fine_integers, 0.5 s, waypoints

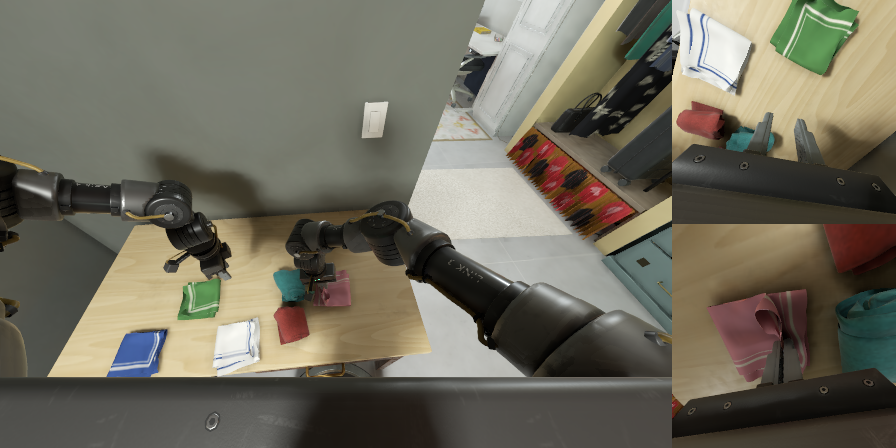R 442 43 806, 2 -14 -99, -5 99 -15, 3. L 431 336 942, 1 0 -100, 90 43 1, 31. Base. Head 0 52. Camera 125 1 1567, 61 0 -79, 0 -100 0
44190,4307,80599,-800,31206,-2274,275,43085,33586,94174,16766,26529,75,3086,0,0,0,-3,9091

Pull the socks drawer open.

44190,4907,80399,-807,31344,-1270,1875,43130,33651,94238,16767,26531,78,3086,-3,-1,0,0,9092
